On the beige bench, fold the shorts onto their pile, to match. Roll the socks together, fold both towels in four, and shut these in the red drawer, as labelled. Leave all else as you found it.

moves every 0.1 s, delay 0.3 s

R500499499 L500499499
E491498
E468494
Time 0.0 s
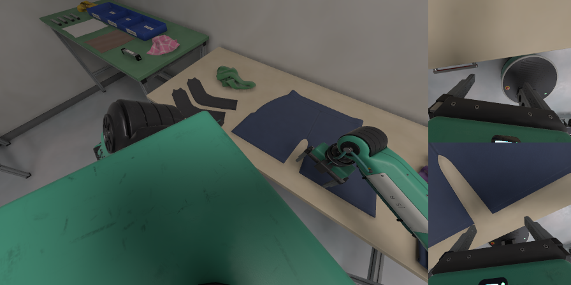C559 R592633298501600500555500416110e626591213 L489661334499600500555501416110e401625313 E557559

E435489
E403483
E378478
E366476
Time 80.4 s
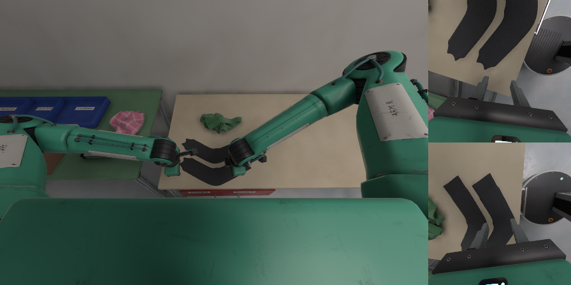C558 R521657318498599516518516403050e597555332 L457657318499599516511516402050e368581308 E500557

R506506504500483498500e508504497 L502505505499492500500
R505507504499483499500e507503497 L502506505498491500500
R504506504499483499500e510508495 L502506505498491499500
R505505504499483499497e508504496 L502505505499491499500
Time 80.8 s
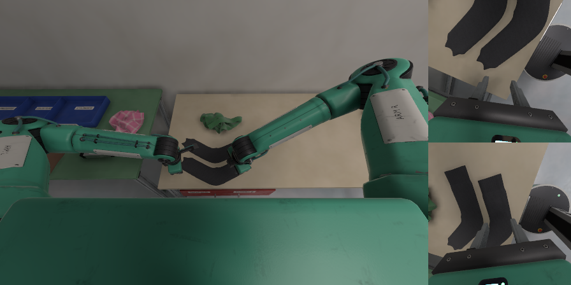C558 R523660320497599514543514411050e603558329 L458660320498599514524514404047e370583308 E500557

R506506504499483499500e506505496 L502506504499491499500
R505506504499483498500e507508496 L501506505499491499500
R505506505499483498500e503504498 L502506505499491499500
R505506505499483499500e503502498 L502506505499491499500
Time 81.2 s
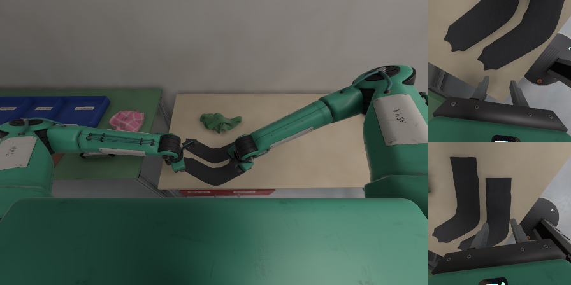C558 R525663322495599511565512425048e606560328 L459663323497599511537511408047e371585308 E500557

R505506504499483499500e504502498 L502506505499491499500
R505506504500483499500e504506497 L502506505499491499500
R505506504500483499500e506508496 L502506504499491499500
R505506504499483498500e504505498 L501506505499491500500
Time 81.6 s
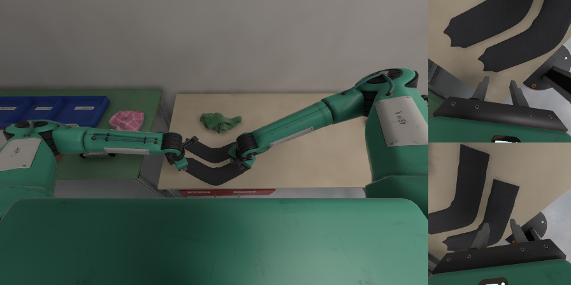C558 R527666325495600508583509445047e608562326 L459666325498600509550509414047e372587308 E500557

R506506504499483498500e503505498 L502506505499492499500
R505506504499483498500e505507497 L502505505499491499500
R506506504499483499500e502504498 L502505505498491499500
R506506504499483499500 L502506505498491499500
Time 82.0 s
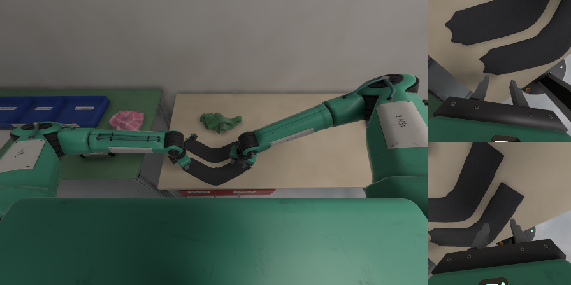C558 R529669327495600506595506468047e610564325 L460669328497600507561507421047e373590308 E500557

R505506505499483498500 L502507504499491499500
R505506505499483498500e500503500 L502506505499491499500
R505505504499483499500e503509497 L502505505499491499500
R506506504500483499500e502507498 L502506505499491500497
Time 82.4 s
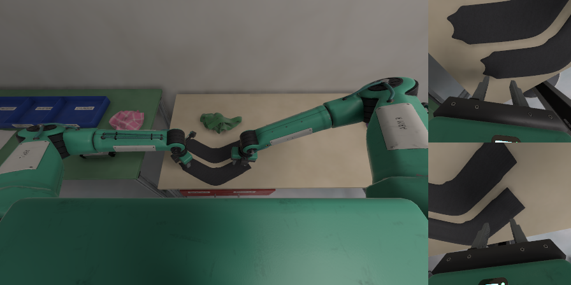C558 R532672329496600503600504494047e611566325 L460672331498600504572504430047e375592308 E500557

R506506504500483499500 L502506504499492499500
R505505504499484498500e499504500 L502505505499492499500
R504504503499487498500e502507498 L501504504499493499500
R503503502500491499500e502506498 L501503502499495500500
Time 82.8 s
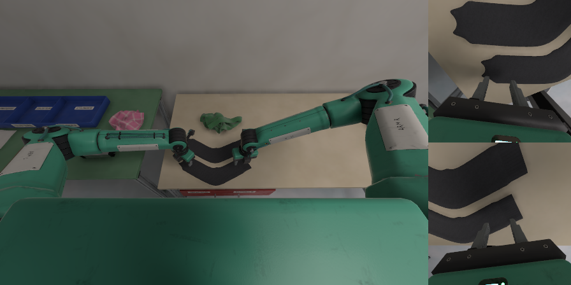C558 R534674332498600501598501520047e611567324 L461674333499600502581502441044e376594308 E500557

R501502501500495500500
R500500499
L500499499
hold
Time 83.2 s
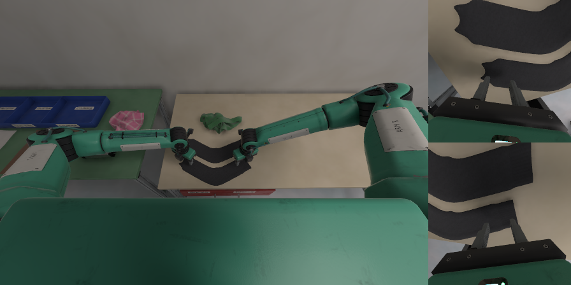C558 R536677333500600500592500539047e612569323 L462677335500600500586500450044e377596308 E500557

hold
hold
hold
R499499500 L499499499
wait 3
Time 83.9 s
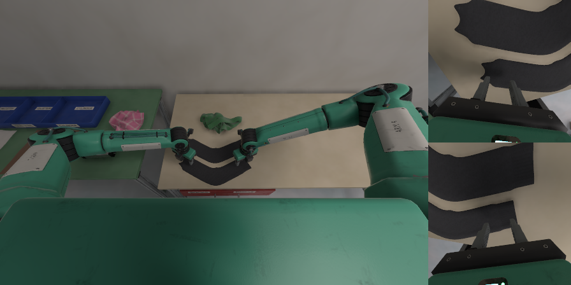C558 R536677333500600500591500541047e612569324 L462677335500600500587500450044e377596308 E500557

R501505499 L500504499
R503511499 L500510499501500499500
R504516500 L499516498
R504518501 L498519498
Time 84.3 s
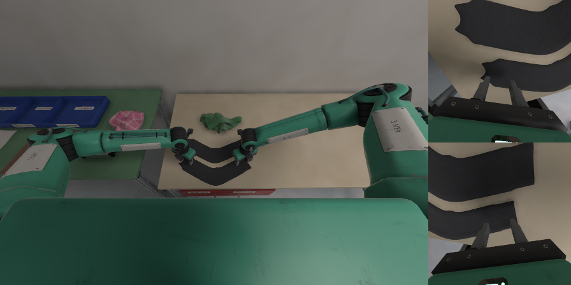C558 R536677334500600500591500541047e611569324 L462677335500600500587500450044e377596308 E500557

R503516500 L499517498
R502511500 L499511498
R501505499 L499505499
R501501499
